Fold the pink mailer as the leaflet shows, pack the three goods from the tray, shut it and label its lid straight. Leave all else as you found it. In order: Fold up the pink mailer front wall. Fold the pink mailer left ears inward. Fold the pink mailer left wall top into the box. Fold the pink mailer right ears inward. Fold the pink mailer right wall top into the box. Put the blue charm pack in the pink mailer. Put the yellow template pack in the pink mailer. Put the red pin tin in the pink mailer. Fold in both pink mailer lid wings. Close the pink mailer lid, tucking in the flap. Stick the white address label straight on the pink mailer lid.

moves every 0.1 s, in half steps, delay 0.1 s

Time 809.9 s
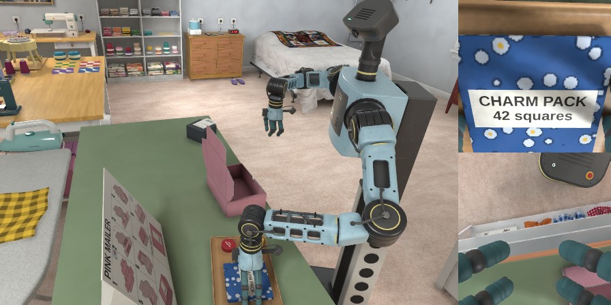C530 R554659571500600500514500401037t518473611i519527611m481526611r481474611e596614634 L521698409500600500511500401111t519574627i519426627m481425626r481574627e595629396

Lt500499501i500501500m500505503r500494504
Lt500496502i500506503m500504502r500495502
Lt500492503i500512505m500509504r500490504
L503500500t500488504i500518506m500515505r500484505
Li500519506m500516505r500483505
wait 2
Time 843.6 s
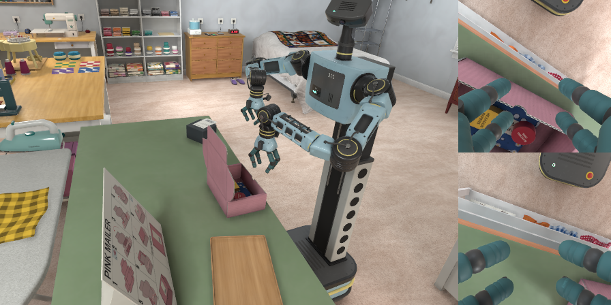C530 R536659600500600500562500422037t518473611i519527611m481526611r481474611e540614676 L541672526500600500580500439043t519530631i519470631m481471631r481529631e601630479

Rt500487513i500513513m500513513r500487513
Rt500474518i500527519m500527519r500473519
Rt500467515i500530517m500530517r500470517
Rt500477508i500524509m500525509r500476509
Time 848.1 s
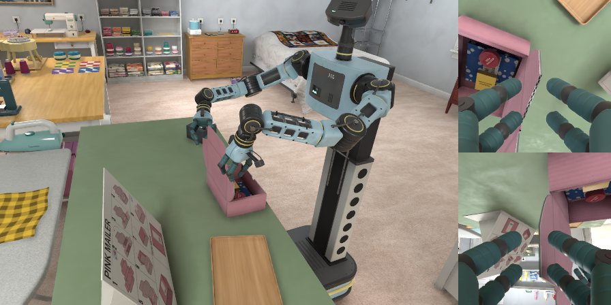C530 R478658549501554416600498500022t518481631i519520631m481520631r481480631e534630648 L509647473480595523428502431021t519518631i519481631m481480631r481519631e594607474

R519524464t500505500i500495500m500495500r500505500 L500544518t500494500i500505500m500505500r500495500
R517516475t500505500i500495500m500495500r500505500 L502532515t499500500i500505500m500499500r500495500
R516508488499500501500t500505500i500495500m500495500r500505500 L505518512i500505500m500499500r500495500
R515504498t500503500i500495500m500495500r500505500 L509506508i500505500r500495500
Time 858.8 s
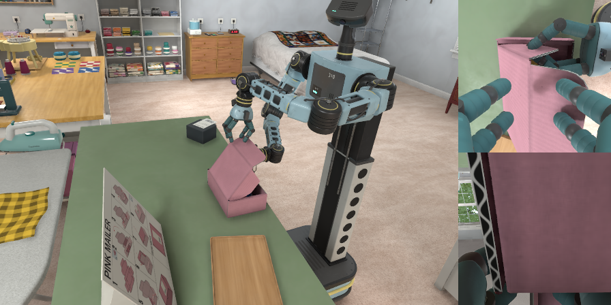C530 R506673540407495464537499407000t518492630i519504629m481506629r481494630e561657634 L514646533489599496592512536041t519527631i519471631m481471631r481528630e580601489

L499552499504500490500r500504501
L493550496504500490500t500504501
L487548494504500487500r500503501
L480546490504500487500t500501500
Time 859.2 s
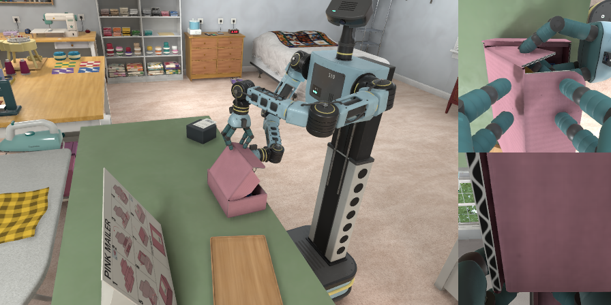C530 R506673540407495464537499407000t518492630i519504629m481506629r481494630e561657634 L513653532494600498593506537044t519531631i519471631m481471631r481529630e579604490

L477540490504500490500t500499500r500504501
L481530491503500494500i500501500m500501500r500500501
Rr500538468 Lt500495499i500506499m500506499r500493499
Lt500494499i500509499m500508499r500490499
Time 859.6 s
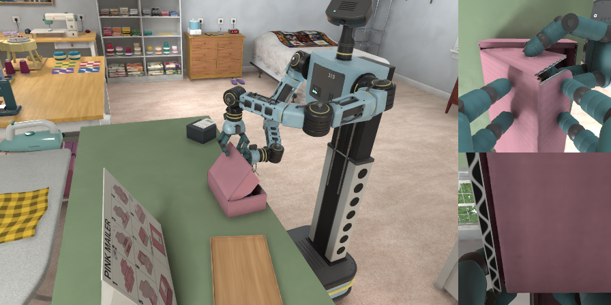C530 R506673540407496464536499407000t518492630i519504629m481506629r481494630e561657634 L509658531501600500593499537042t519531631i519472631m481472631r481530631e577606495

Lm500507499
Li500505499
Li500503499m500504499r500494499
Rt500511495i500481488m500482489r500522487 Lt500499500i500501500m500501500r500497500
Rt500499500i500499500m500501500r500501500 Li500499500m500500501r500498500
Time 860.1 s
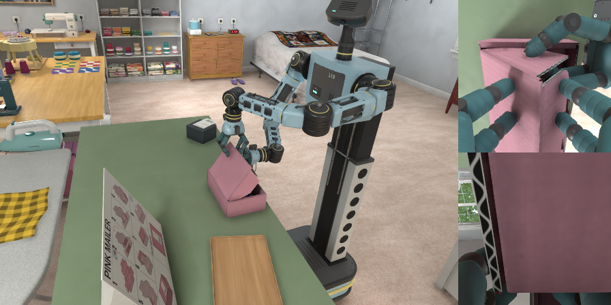C530 R506673540407495464536499407000t518492630i519504629m481506629r481494630e561657634 L509658531501600500593499537038t519529631i519474631m481474630r481528630e577606495

Rt500498500i500502500m500502500r500498500 Lt500500501m500499500
Rt500496500i500503500m500503500r500496500 Li500499500r500499500
Rt500496500i500503500m500503500r500496500 Lm500499500
Rr500497500 Lt500500499i500499500
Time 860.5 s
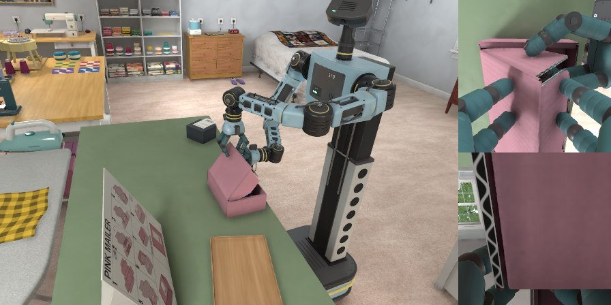C530 R506673540407495464536499407002t519489630i519507630m481509630r481491630e561657634 L509658531501600500593499537041t519530631i519473631m481473631r481529630e577606495

Rt500499500i500502500m500503500
Lm500499500r500499501
R514500505t500501500m500503500 Lt500498500i500502500m500502500r500496500
R539502513 Lt500495500i500507499m500506499r500491499
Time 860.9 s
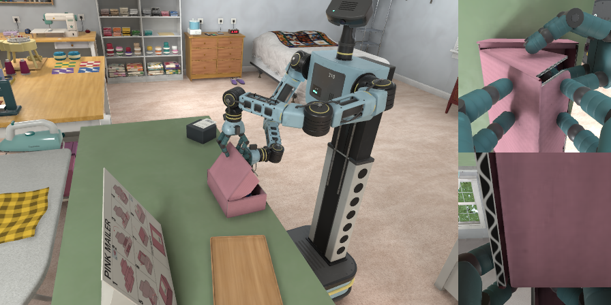C530 R506673540407495464536499407007t519486630i519510630m481511630r481488630e561656634 L509658531501600500593499537042t519531630i519472631m481472631r481530630e577606495

R559502524499498499500 Lm500507499
R568502532498492496500 L500504500
R553502537495478488500 Lt500497500i500503500m500503500r500494500
R523502540492460479500i500501500r500499500 Lt500499500i500501500m500501500r500497500
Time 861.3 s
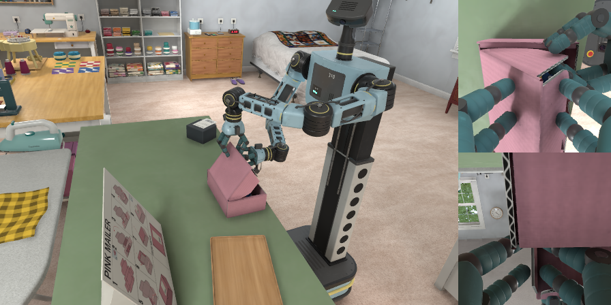C530 R515673544408496461539498408006t519487630i519510630m481513630r481488630e564657641 L509659531500600500593499537038t519529631i519475630m481475631r481528630e577606495

R499502540488444471500t500498500i500504500m500502500r500498500 Li500499500m500500499r500498500
R485500540487436467500t500498501i500505501m500502501r500497501 Lt500501500m500499500r500499500
R475500531487434464500t500497501m500502501 Li500499500
R463502518487436464500i500503501r500498501e441420581 Lt500501500i500499500m500499500r500499500
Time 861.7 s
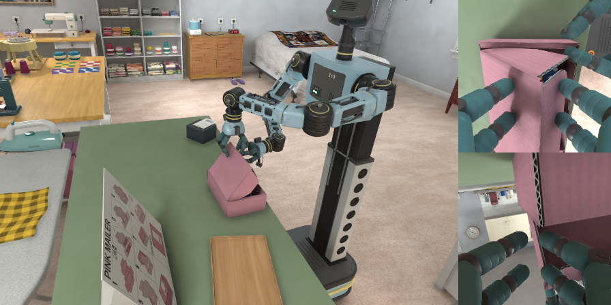C530 R516674548420505440559487420011t519486630i519513630m481514630r481486630e559651655 L509659531500600500593500537039t519529631i519474631m481474630r481528631e577606495

R455506503488444468500 Lr500499500
R451512491493454475500m500501500r500499500 Li500499500m500499500
R457520488496468483500 L503508500497500506500r500500501e505498491
R468524490499482489500 L511516502494500516500i500499500r500499500
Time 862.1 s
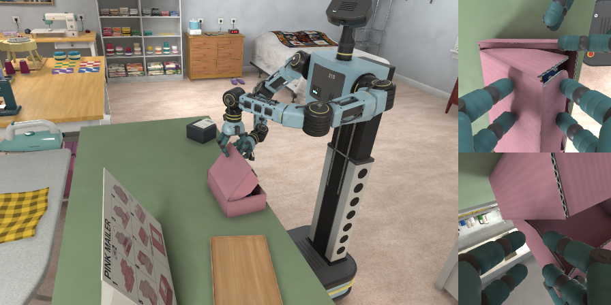C530 R509675549447512416579469446015t519484631i519515631m481516631r481485631e550640665 L509659531500600500593500537041t519530631i519473631m481473630r481529631e577606495

R483522492 L520524507490500526500r500498500
R493514496 L527530508489500530500t500499500i500501500m500501500r500497500
L529532510489500533500i500502500m500502500
L527534508488500535500t500498500i500503500m500503500r500496500
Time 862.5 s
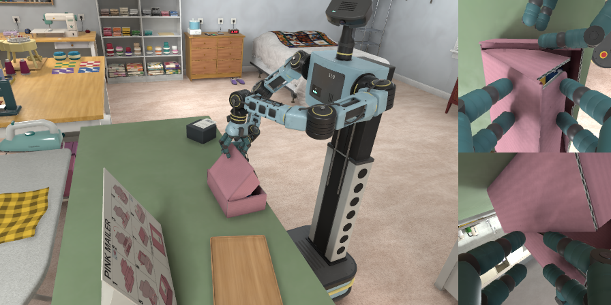C530 R506678548453514413580466451015t519484631i519516631m481516631r481484631e550641664 L511661532490599495592511537042t519530631i519472631m481472630r481529630e580607490

L523530507490500529500t500499500m500502500r500497500
L514522505i500501500r500498500
Lm500501500r500499500
Lt500501500
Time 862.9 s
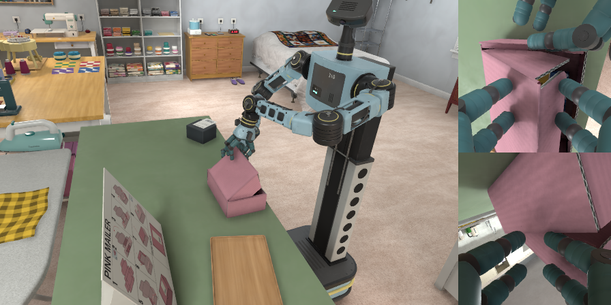C530 R506679548453514413580466451016t519484631i519516631m481516631r481484631e550641664 L515665533474596490589528536041t519530631i519472631m481472631r481528631e584610486

Li500501500m500501500r500500501
hold
Rt500496500i500504500m500504500r500496500 L501506499499500501500i500499500m500500501
L506514500495500512500i500501500m500501500r500499500
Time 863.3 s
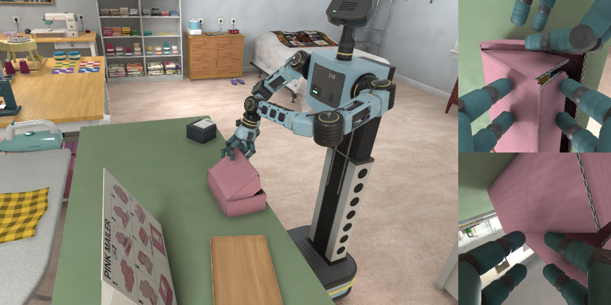C530 R506679548453514413580466451016t519484631i519516631m481516631r481484631e550641664 L515666533473596489589529535042t519530631i519471631m481472631r481529631e584610485

Ri500505500r500496500 L511526502491500522500t500499500
L517534505490500529500
R503502497i500504500 L520540505488502532500r500498500
L517542505488502535500
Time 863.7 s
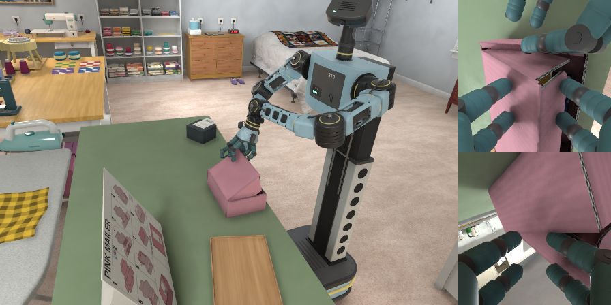C530 R506679548453514413580466451022t519480631i519519631m481520631r481480631e550641664 L516668534465592486586538534042t519530631i519472631m481472631r481529631e585612484

Ri500504501 L516540503489500530500r500499500e512520495
L511528502496500510500e504508498
R503498500 L507514501506500487500m500499500
R499482510i500504501 L506504500514500467500t500501500m500501500r500499500
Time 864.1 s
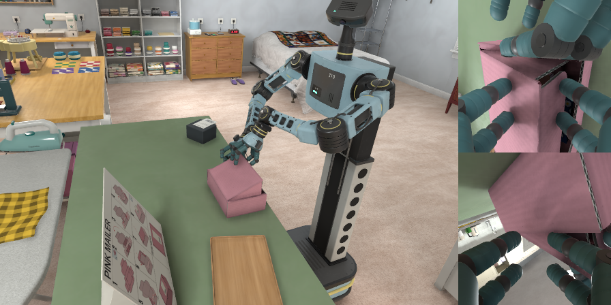C530 R506679548453514413580466451023t519480631i519520630m481520631r481480631e550641664 L518674535451585480579553531042t519530631i519471631m481472631r481529631e588615483

R492464527 L503500500516500458500t500499500i500503500m500503500r500496500
R481450561502500504500i500502501 L503500500519500455500t500495500i500508499m500508499r500491499
R471448592505498510500i500498500 L503504500519500455500t500493499i500509499m500509499r500488498
R471458616511496521500 L506508500517500457500t500495499i500509498m500509498r500491498
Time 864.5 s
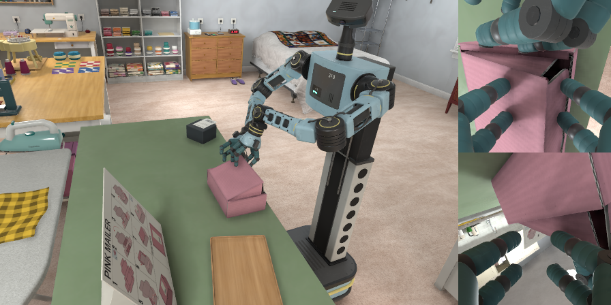C530 R504675552452514413580467450026t519480631i519523631m481520631r481480631e549638668 L519674535468594487587534535044t519530631i519470631m481471631r481530631e586614484

R476470629520494534500 L507512501516502461500
R485480634528492544500 L507518501514500467500t500496499i500509498m500509498r500492498
R490488634534492552500 L509522502511500472500t500498500i500507499m500507499r500494499
R493492634536490556500 L509524502509500478500t500499500i500505500m500505500r500496500
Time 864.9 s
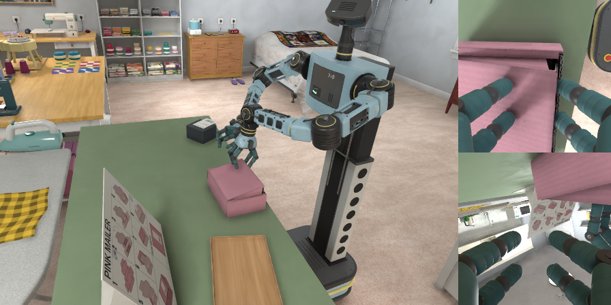C530 R499669575452516414586488450024t519480631i519521631m481520631r481480631e553621685 L520676535491600497593510537038t519527630i519472630m481472630r481526631e583615488

R493496634536490556500 L507524501506500484500i500504500m500504500r500498500
R493496634536490556500 L506522500
R495498632537490555500 L506518500503500494500t500504501i500496501m500496501r500506501
R495498632539490556500 Li500495501m500495501
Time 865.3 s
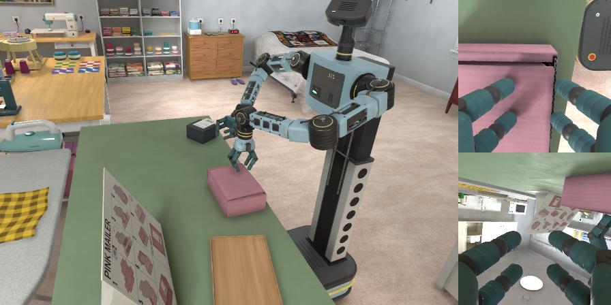C530 R498668594452518414587520455024t519480631i519521631m481520631r481480631e556610691 L520679536498600500593502537036t519526630i519474631m481474630r481524631e583616490

R495498632539490556500 L504508498m500494501r500505500
R492500632539490556500 L503492497t500501500i500496501m500495501
R492500632540490554500 L502474491i500496501m500495501e498482493
R492500632540490554500 L505448470
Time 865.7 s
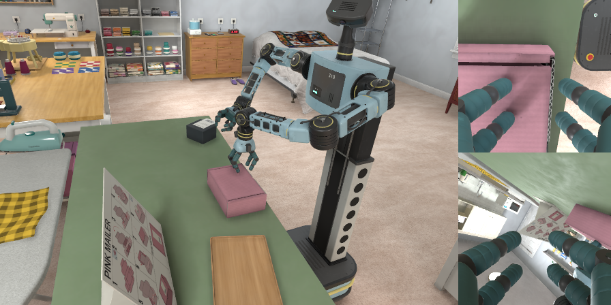C530 R496668618450521416576558469024t519480631i519521631m481520631r481480631e561596696 L521679536499600500593501537043t519530631i519470631m481470631r481529631e583616490

R495498632540492554500 L511426448i500501500m500501500
R496498633540492554500 L516414434
R496498631540492554500 L517414430
R495500632541492553500 L513438447
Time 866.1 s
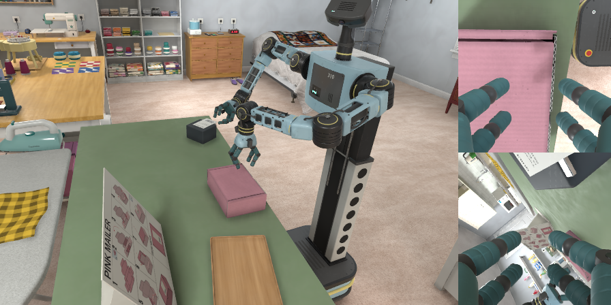C530 R495668640447524419555583489024t519480631i519521631m481520631r481480631e563590697 L522668528499600500593501537044t519530631i519470632m481469631r481530631e586610483

R492500632541492553500
R492500632541492553500
R493500625538492550500
R497500591526494537500
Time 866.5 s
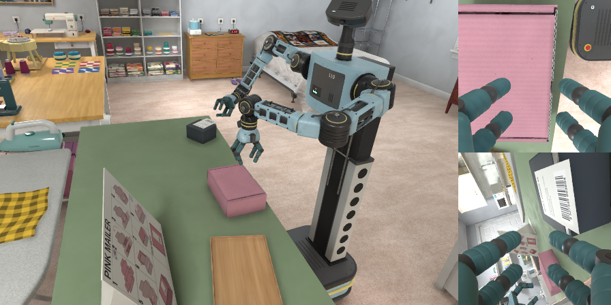C530 R493669659444526421532594509024t519480631i519521631m481520631r481480631e564589697 L523662523500600500593500537043t519530631i519470632m481470631r481530631e587608481

R500498548515496522500
R501498517 L503498497
hold
hold
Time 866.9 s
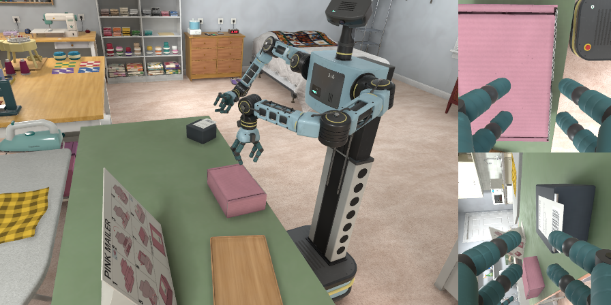C530 R492669670442526423516597521024t519480631i519521631m481520631r481480631e564590697 L523662523500600500593500537043t519530631i519470632m481470631r481530631e587608480

hold
R494528486495500503500
R484556473488500508500
R477574460485500511500
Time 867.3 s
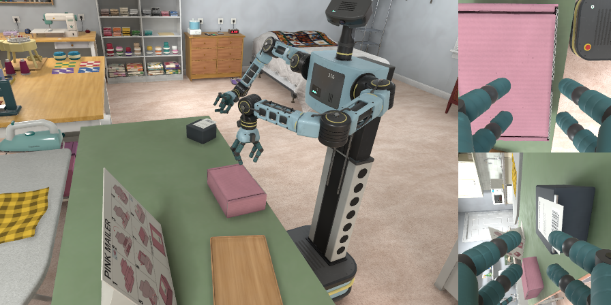C530 R492669670442525423515597521024t519480631i519521631m481520631r481480631e563592697 L523662523500600500593500537043t519530631i519470632m481470631r481530631e587608481

R472574456485500511500
R472554456489500509500 L503500500
R474532458
R477514460
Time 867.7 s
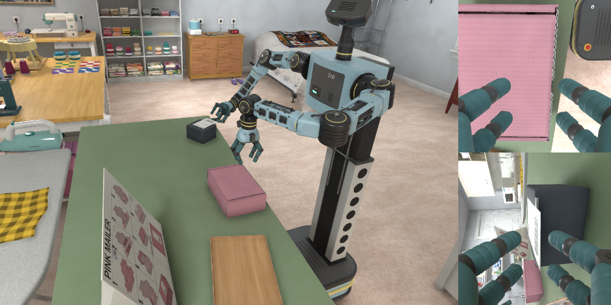C530 R487681664441515420509599512024t519480631i519521631m481520631r481480631e560608694 L523662523500600500593500537043t519530631i519470632m481470631r481530631e587608481

R480504466
R486500477
hold
hold
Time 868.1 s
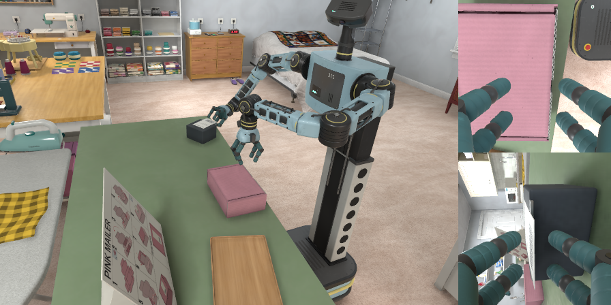C530 R484683658441514420508599511024t519480631i519521631m481520631r481480631e558612692 L523662523500600500593500537043t519530631i519470632m481470631r481530631e587608480

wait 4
R503498497
hold
hold
hold
Rt500505500i500495500m500496500r500505500
hold
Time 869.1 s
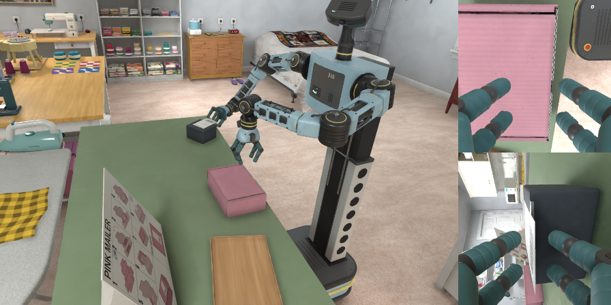C530 R483683658441514421508599511024t519480631i519521631m481520631r481480631e558612692 L523662523500600500593500537043t519530631i519470632m481470631r481530631e587608481

Rt500505500i500495500m500496500r500505500
Rt500505500i500495500m500496500r500505500
Rt500505500i500495500m500496500r500505500
Rt500505500i500495500m500496500r500505500
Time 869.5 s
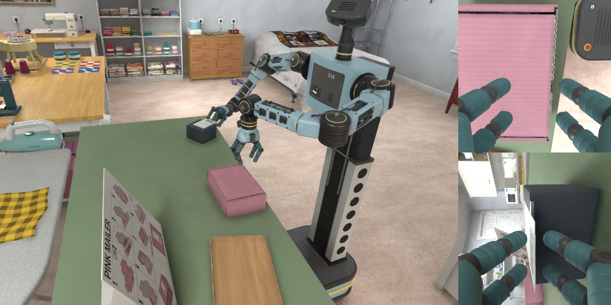C530 R483683658441514421508599511011t519487631i519514631m481515631r481486631e558612692 L523662523500600500593500537043t519530631i519470632m481470631r481530631e587608481

Rt500505500i500495500m500496500r500505500
Rt500505500i500495500m500496500r500505500
Rt500503500i500495500m500496500r500505500
Rt500499500i500495500m500496500r500505500
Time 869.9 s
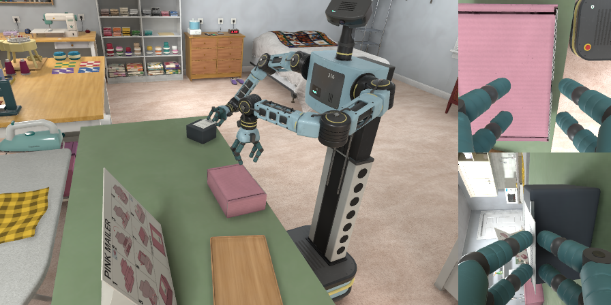C530 R483683658441514421508599511001t519492631i519509631m481511631r481491631e558612692 L523662523500600500593500537043t519530631i519470632m481470631r481530631e587608481

Rm500496501r500501500
Rm500496500r500500499
Rt500505498i500496498m500497498r500507497
Rt500509497i500492496m500494496r500512495
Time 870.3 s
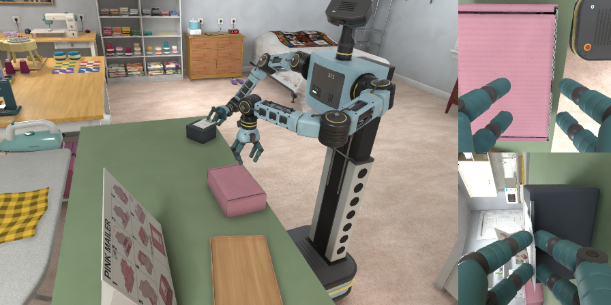C530 R483683658441514420508599511000t519490632i519506632m481507631r481491632e558612692 L523662523500600500593500537043t519530631i519470632m481470631r481530631e587608481

Rt500511495i500488493m500490494r500517492
Rt500509496i500487494
Ri500487493
Rm500490495r500514493
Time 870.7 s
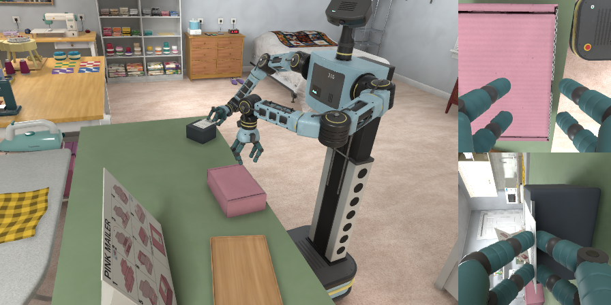C530 R483683657441514420508599511000t519493631i519505631m481506630r481494631e558612692 L523662523500600500593500537043t519530631i519470632m481470631r481530631e587608481

hold
hold
R512492511 L499498499t500488500i500513500m500512500r500488500
R520480520 L494496495m500513500
R529462531 L490496493t500487500i500513500m500513500r500488500
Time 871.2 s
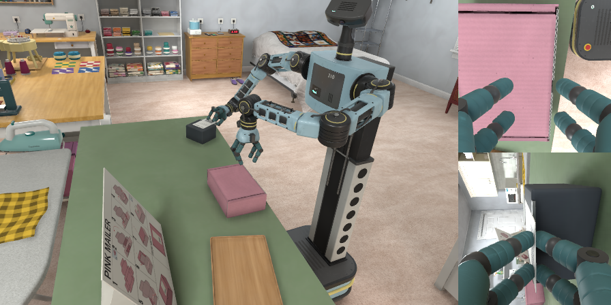C530 R483682657441514420508599511000t519493631i519505631m481506630r481494631e558611692 L522662522500600500593500537027t519521631i519478632m481477632r481522631e587608481

R536442540 L491494495t500496499i500507498m500506498r500495499
R539422522499502501500 L491496495499500501500t500487495i500520492m500519492r500481493
R539416495500504500500 L488498492t500496499i500506498m500506498r500495499
R537432450500508500500 L485498489t500490496i500515494m500515494r500486494
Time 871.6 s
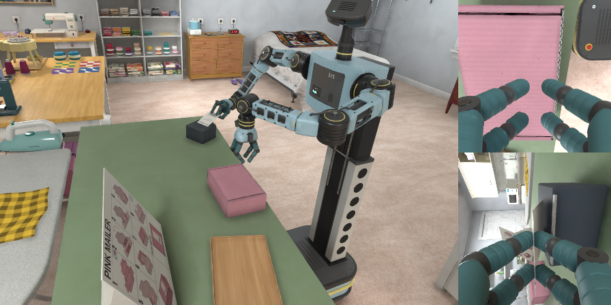C530 R489671663440514421509599511000t519493631i519505631m481506630r481494631e562598696 L520661522500600500593500537000t519510629i519493628m481492627r481509628e586607482

R535458410500510500500e525444511 L487498491t500502502i500498502m500498502r500501502
R535480383500512500500e514474505 L487496494t500505502i500492503m500493503r500506503
R534490372500514500500 L488496495500500503500i500491504m500492504
R535496368500514500500 L488496495t500503501
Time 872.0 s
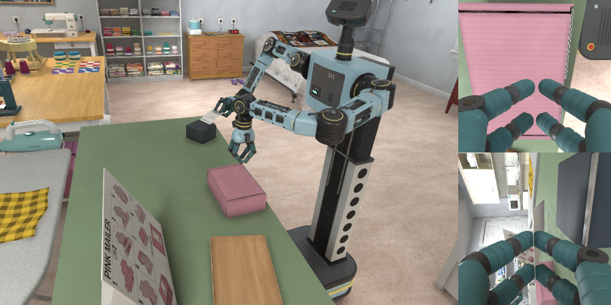C530 R493666649435514425509599511000t519493631i519505631m481506630r481494631e564591697 L518661521500600500593500537005t519512630i519490629m481490629r481511630e585607483

R535498365500512500500 L487496494
R534498364501512499500 L488496492
R534496364501512499500 L488496492499500501500
R534496364501512499500 L488496492
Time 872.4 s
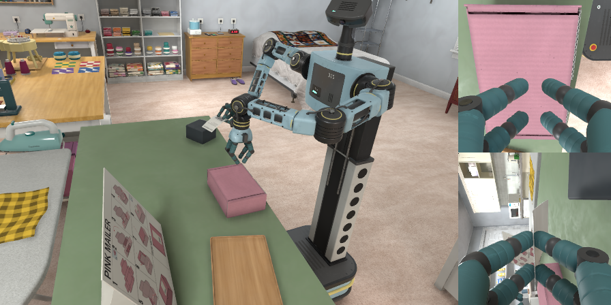C530 R498666628429515431510599510000t519493631i519505631m481506630r481494631e564593697 L515661520499600500593501537011t519514631i519486631m481486631r481514631e584607484

R535496365501512499500 L487496494
R534498366501514499500 L487496494
R534498366501514499500 L487498494
R532498365501514499500 L488498492
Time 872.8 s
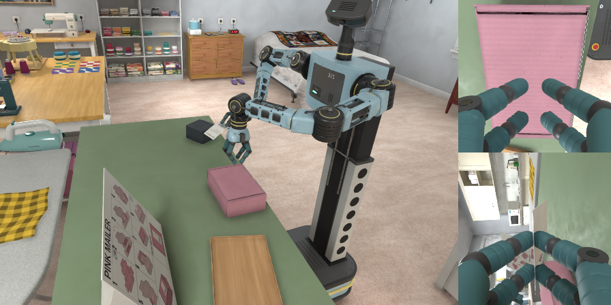C530 R503666606424515437512599510000t519493631i519505631m481506630r481494631e560602695 L513660519499600499593502537011t519514631i519486631m481486631r481514631e583606485

R532498365501514499500e457608437 L490498493500500503500
R532498365501514499500 L490496493
R535498365501514499500 L490496493
R535498365503512500500 L488496492
